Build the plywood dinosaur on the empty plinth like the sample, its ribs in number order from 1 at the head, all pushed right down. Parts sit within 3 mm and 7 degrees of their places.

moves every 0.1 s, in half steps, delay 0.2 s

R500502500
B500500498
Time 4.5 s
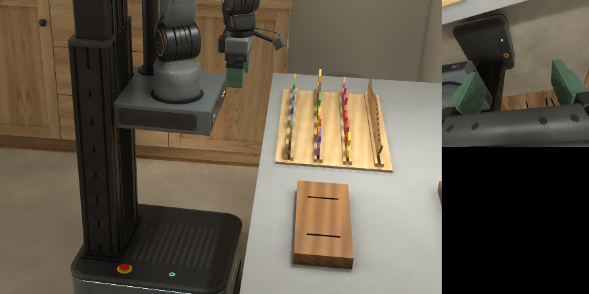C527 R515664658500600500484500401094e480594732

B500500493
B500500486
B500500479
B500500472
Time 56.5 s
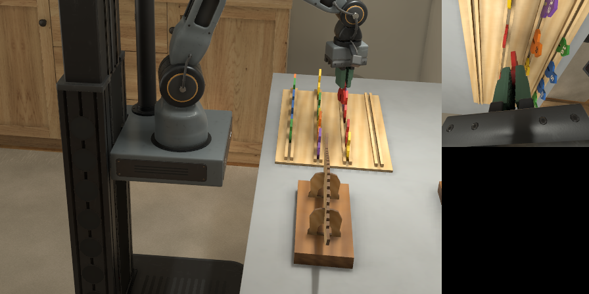C527 R583678683500600501404500471006e506597675

R472496434498462501500
R473496436500462500500
R472496434500462500500
R473496433499462498500
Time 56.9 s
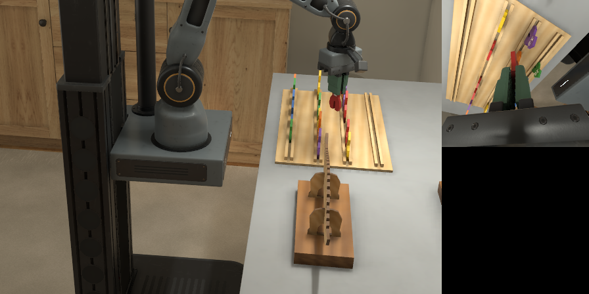C527 R576677668500600501417500445006e499595672

R472496431497462500500
R470496428498462501500
R468498429500462500500
R472498434500462500500
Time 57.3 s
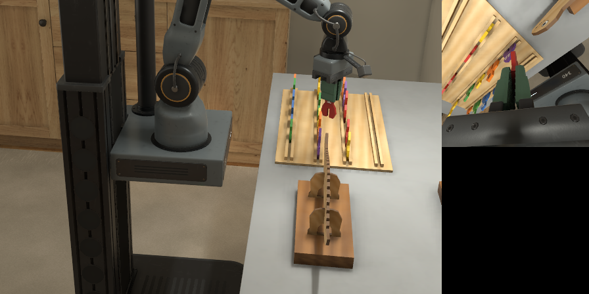C527 R569675652500600501438500421006e493594669

R474498440497462500500
R476502443498464501500
R476502443500468500500
R481504450500468500500
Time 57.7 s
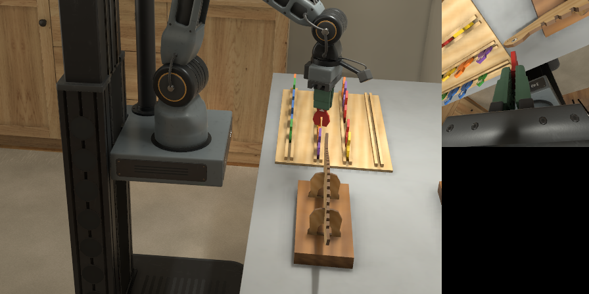C527 R564674640500600501460501408006e491594668

R482504459499468498500
R483506463500474500500
R485506466498482501500
R492504479498490501500
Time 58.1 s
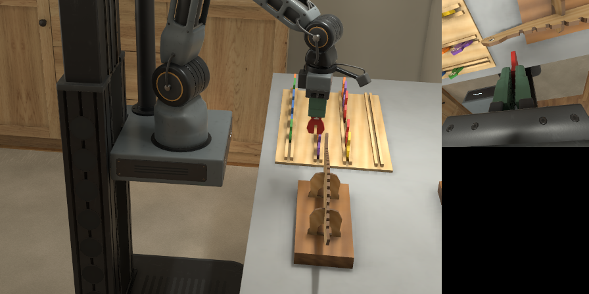C527 R559675630500600501482501402006e491594667

hold
hold
hold
R514504499
R529508499
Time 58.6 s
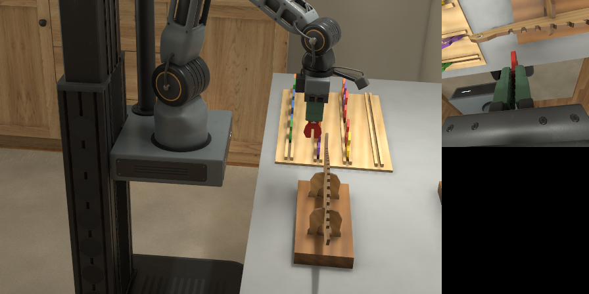C527 R558675626500600501488501401006e491594666

R540518498498502501500
R542528496
R530534498
R512536499
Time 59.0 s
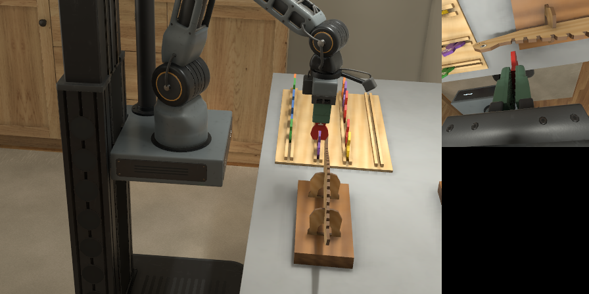C527 R564678626499600500488500401006e498595662

R500534500
R500532500
R502530499
R500530500
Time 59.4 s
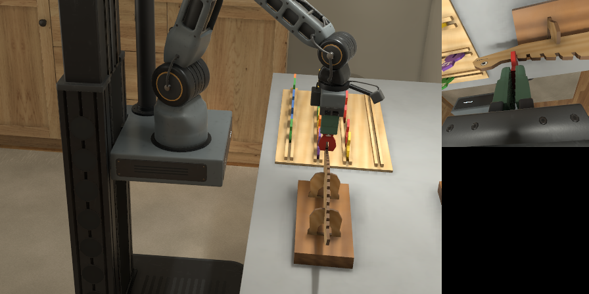C527 R567685625499600500488500401006e502597661

R500528500
R500522500
hold
hold
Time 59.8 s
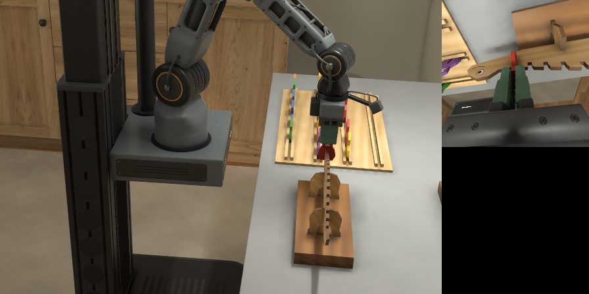C527 R567690625499600500488500401006e503597660

hold
R500504500500500500510
R500504500500500500504
hold
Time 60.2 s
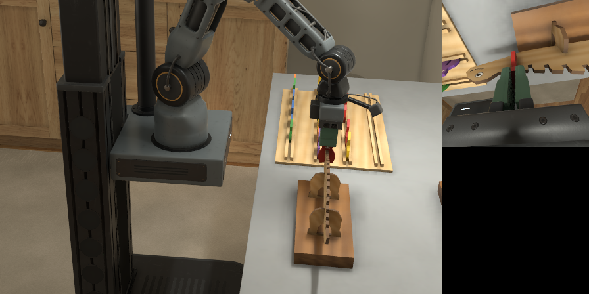C527 R567691625499600500488500401006e504598659

hold
hold
hold
R500492500
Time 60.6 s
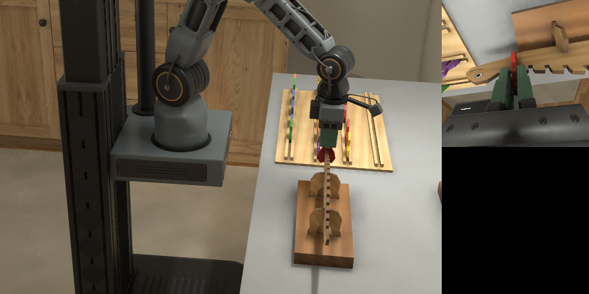C527 R567691625499600500488500401009e504598659

R500476500
R501462512500504500500
R506454532500510500500
R515466561500520500500
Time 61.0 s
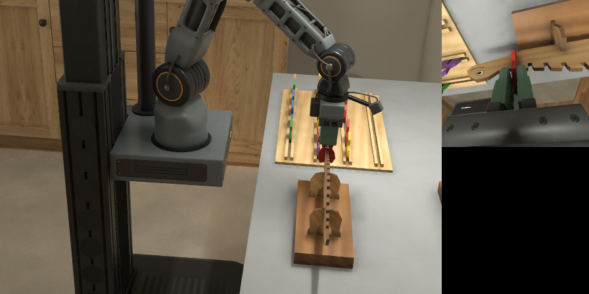C527 R567687626499600500487500401009e502597661

R521490589500528500500
R524510604501534502517
R525514608500536500500
R524516607502536499500
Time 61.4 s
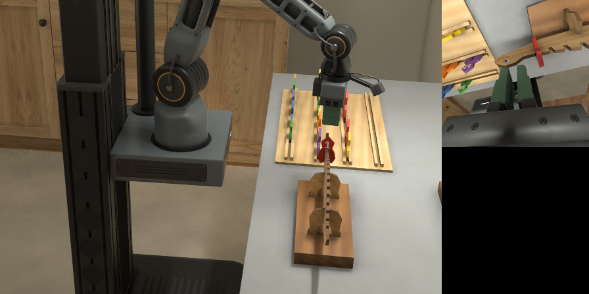C527 R570682638499600500474499403009e499596665

R524514607502534499500
R525514608503534500500
R525514608503536500500
R525516608500536500500
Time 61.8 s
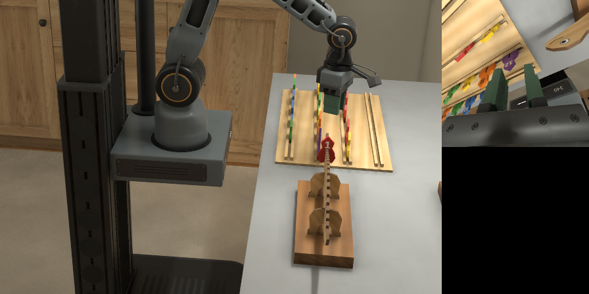C527 R575684661499600500449499414026e501596670

R526514607500534500500
R525516608502534499500
R525516608502536499500
R525514608502536499500
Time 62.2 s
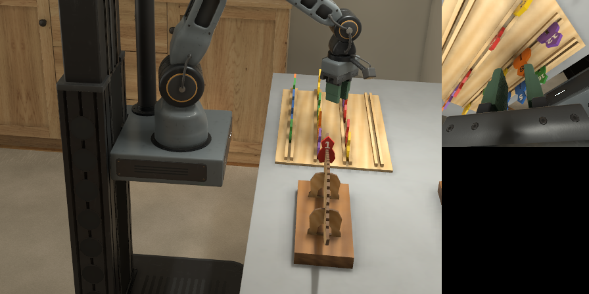C527 R581687684499600500429499430026e507598675

R526514607502534499500
R524514607502534499500
R525514608501536502500
R525516608501536502500
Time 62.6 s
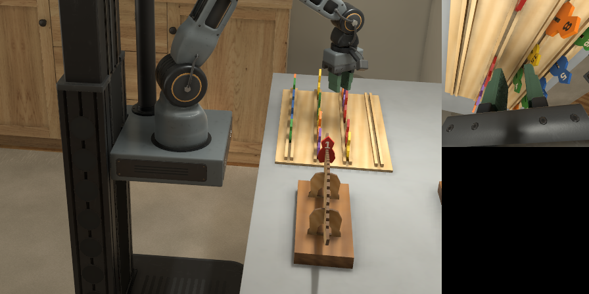C527 R586689707500600500413500451026e515602684

R525516606502534499500
R526514607502534499500
R526514607502536499500
R525516606500536500500
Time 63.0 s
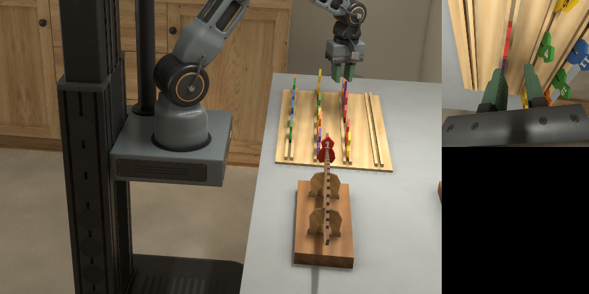C527 R591692730499600500403499476026e523609694

R523514602500534500500
R519514587502528499500
R513510562502520499500
R509506533502512499500
